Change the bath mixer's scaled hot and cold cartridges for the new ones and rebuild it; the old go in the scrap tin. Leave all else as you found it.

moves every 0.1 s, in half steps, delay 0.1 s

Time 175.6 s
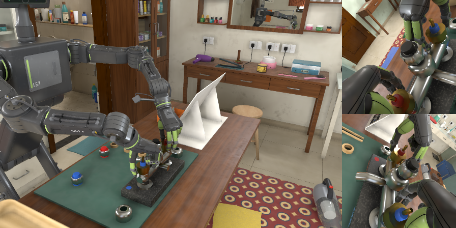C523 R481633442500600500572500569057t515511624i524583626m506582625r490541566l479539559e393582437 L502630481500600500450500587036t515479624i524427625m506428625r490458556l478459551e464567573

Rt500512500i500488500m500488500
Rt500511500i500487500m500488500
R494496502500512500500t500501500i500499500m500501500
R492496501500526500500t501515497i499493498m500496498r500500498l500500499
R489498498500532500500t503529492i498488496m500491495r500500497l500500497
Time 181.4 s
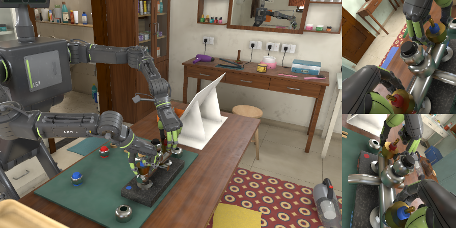C523 R480634442500600500585500552033t509524623i525572625m506571626r490540562l479539556e386585432 L502630481500600500450500587036t515479624i524427625m506428625r490458556l478459551e464567573

Rt512531489r500500497l500500498
hold
Rt513531489r500501497l500500498e504490501
R496492499498506501500
R496492499498512501500
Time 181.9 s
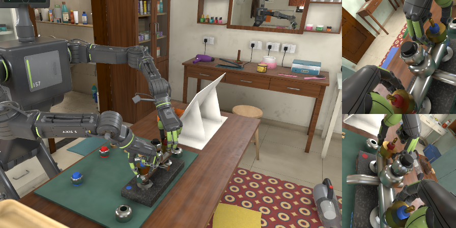C523 R480634442500600501586500550032t510524623i525572625m506571626r490540558l479540553e385584431 L502630481500600500450500587036t515479624i524427625m506428625r490458556l478459551e464566573

Rt514531489i496479494m499481492r500501498l500501499
hold
Rt516531489r500501499l500501499
R496492499
R496492499497504499500t516531488r499502499l500501499
R496492499497510499500
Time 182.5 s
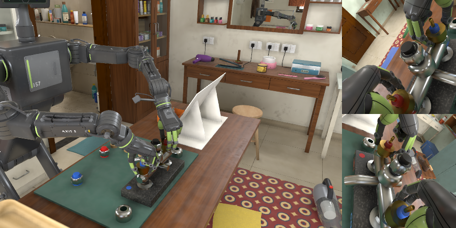C523 R481634441500600501588500547031t511524624i526572625m505569626r490541557l478541552e385584430 L502630481500600500450500587036t515479624i524428625m506428625r490458556l478459551e464566573

R496492499497514499500
Rt516531488i494479494
hold
R496492501498504501500
Rt517531488i495478494
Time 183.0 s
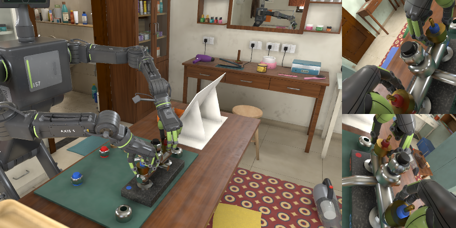C523 R480634441500600501591500542031t511525623i525572625m505569626r489543556l478542551e384584429 L502630481500600500450500587036t515479624i524428625m506428625r490458556l478459551e464566573

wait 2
R496492499497510499500
R496492499497514499500t518532488
R497490499498512501500
R497490499
hold
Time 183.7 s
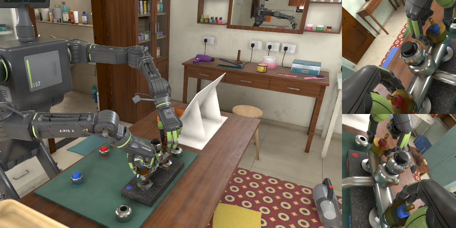C523 R480634441500600501593500537030t514525624i525573626m505568625r489543556l478542551e383584428 L502630481500600500450500587036t515479624i524428625m506428625r490458556l478459551e464566573

hold
R495490504499510498500
R495490504500516500500
hold
hold
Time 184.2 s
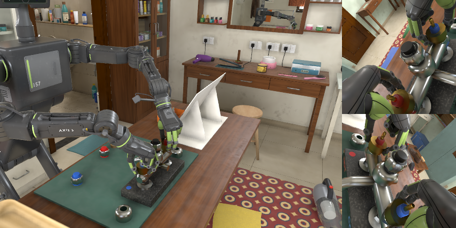C523 R480635441500600501594500533030t515525624i525573626m505568625r489543556l478542551e382584428 L502630481500600500450500587036t515479624i524428625m506428625r490458556l478459551e464566573

Rt506529489m501485493
hold
Rt503522493i497483496m501488495 Lt502473492i498514497m500512497
R499486504t501508498i499494499m500496498 L497496503t501491498i499505499m500504499
R503480509t500499500i500501500m499501500 L497490503t500501500i500499500m500499500
R503456509t501497500i500503500m499503500 L499466503t500503500i500497500m500497500
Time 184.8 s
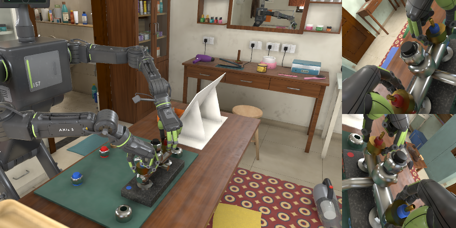C523 R480635441500600501595500531031t522524624i524573625m505568625r489543556l478542551e382584428 L502630481500600500450500587037t515479624i524427625m506428625r490458556l478459551e464566573

R502428506499502498500t502496500i500506500m500505500 L499436503t500505500i500495500m500496500
R498408505t498486499i499516499m501515499r500498504l501499504 L496414508t500516500i500484500m500484500r500500503l500501502e499458503
R499412509t494482499i499515500m502519500r500499503l500499503 L502420518500498500500t500526500i500474500m500474500r500501504l500502505
R516436533t494486500i499510500m501514500r500498507l501498506 L516472543500492500500m500476500r500502507l500501504
R533462562t495495500m501506500r500500504l500499503e544472535 L527530569500488500500t501514499r500501504
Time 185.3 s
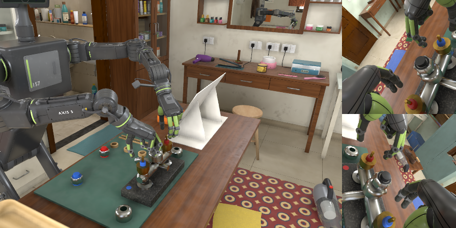C523 R481617443501600500595499530061t520509624i524587625m505583625r490542559l478541553e383576427 L502614483501600500450500586069t514495625i524411626m506412626r490458558l478460553e464558575

R544484586r500500504l500500503 L530566576501488502500r500500503l500500502
R547492594r500500502l500500502 L524578568501490502500i500499500r500500502
R545498596r500500502 L519584559500490500500r500500502
R541502591r500500502 L516586550499492498500r500500502l501500502e499538522
R538520582500502500500r500500502l501500501 L512574540499494498500r500500502e498532513
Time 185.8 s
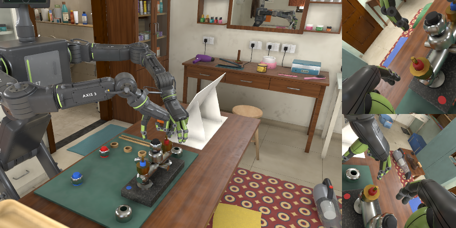C523 R493612465500600500595500530070t516504624i523590626m506589625r490541564l478540558e397572440 L510631501500600500441500581096t515509624i524398625m507398626r490459564l478460557e464566588

R534540571 L509558531500494500500t500499500e497528510
R521560546r500499501l501500501 L502532518r500501501l500500501
R506570517 L498508505
R496568501 Ll500501501
R495558498
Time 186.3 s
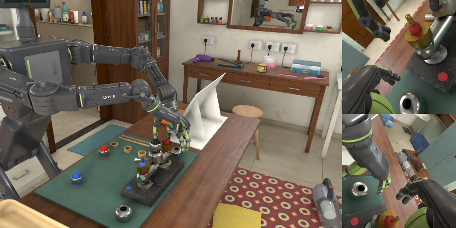C523 R501625480499600500596501529070t515504624i523590626m506589625r490540566l479539559e404577454 L513644508500600500438500578095t515508624i524398625m507398626r490460566l478460559e464571591

R496532499
hold
hold
hold
hold
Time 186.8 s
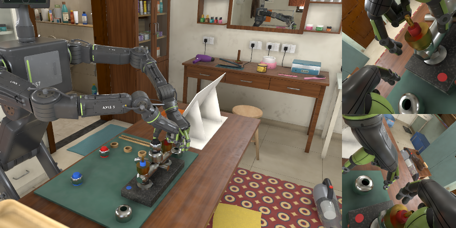C523 R501633480500600500596500529070t515504624i523590626m506589625r490540566l479539559e404581455 L512644508500600500438500578095t515508624i524398625m507398626r490460566l478461560e464571591

hold
L497496497
R495498498e503492503 L497496497
hold
hold
hold
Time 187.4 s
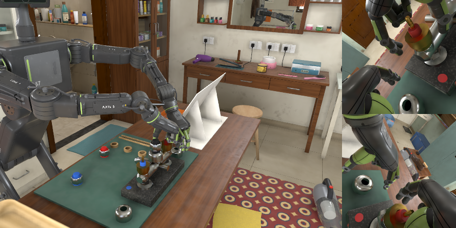C523 R501633480500600500596500529070t515504624i523590626m506589625r490540566l479539559e404580455 L512644508500600500438500578095t515508624i524398625m507398626r490460566l478461560e464571591

hold
R495496498500502500500t500513500i500489500m500488500 L499518498t500487500i500512500m500511500
R495494498500506500500 L502538499
R495496498t500512500i500489500m500488500 L500544500t500488500i500511500m500511500
Rt500510500i500488500m500488500 L500538500t499488500i500510500m500511500
Rt499509500i500488500m500488500 L497522499t499487500i500511500m500512500
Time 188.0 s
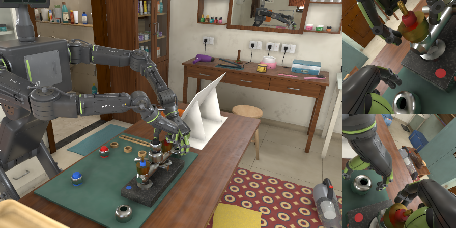C523 R501633480500600500596500527048t516516624i523579626m506578625r490540566l479539559e404580454 L513651508500600500438500578072t516496624i524410626m506408626r490460566l478461560e464575589

Rt499497500i500487500m500488500 L496504499t500493500i500511500m500512500
Rt500505499i500498499m500499499 Lt500496500i500504500m500505500
Rt502520495i499492497m500494496r500500497l500500498 Lt500497500m500504500
Rt503535490i498488496m500490494 Lt501488498i499505499m500505498r500500499l500500499
Rt503536489i498485496m500487495l501500497 Lt502475495i499512498m500511497r500500497l501500497
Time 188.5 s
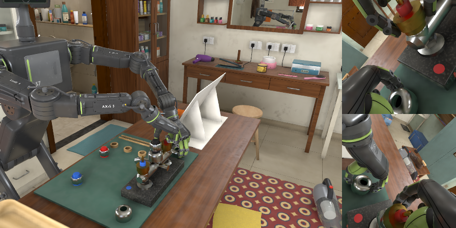C523 R501633480500600500596501527038t515518624i524571626m506570625r490540566l479539559e404580454 L513654508500600500438500578050t515486625i524421626m506421626r490460566l478461560e464577588

Rt503536488i498481495m500484494r500500497 Lt503465491i498518497m499517495
Rt503535489m500483494l501501498 Lt502469492i499516497m499515496r500500497l501499497
Rr500500497l500500498 Lt502473493i499516497r500500497l501499497
Rr500500497l500500498 L497502499t501477495i499514498m500513497r500500497
L496506499t501482497i499511499m501511498r500500497l500500498
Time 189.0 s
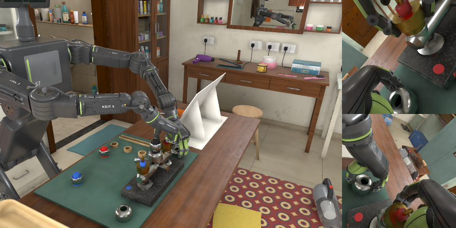C523 R501633479499600500596501527036t515520624i524571625m507570625r490540561l479540555e404580454 L513654508500600500438500578046t515483624i524422625m506422625r490460562l479460556e464577588

Rm499484494r500501497l500501498 Lt500485498i499509499m501508499r500500497l500500498
Lt500489498i499506499m500506499l500500498
Lt500492499i499505499m500505499r500499497l500499498
Rt504535488r500501498l500501498 Lt500493499i499504499m500504499
R496496501501502497500 Lt501489499i499506500m500505499
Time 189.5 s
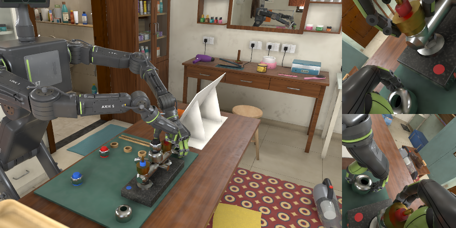C523 R501633479499600500596501527036t515520624i524572625m506570625r490541558l478541553e404580454 L513654507500600500438500578047t515485624i524422625m506422625r490460558l479460552e464577588

R496496501501510497500 Lt501483497i499509499m500508498r499498500l500499500
R496496501500520500500 Lt501478497i499511499m500510498r499498500
R496496501500526500500r500502499 Lr499498499l500499499
R496496501500528500500 Lt502480497
R494496500500530500500t508535488 Lt501482497i499509499m500509498
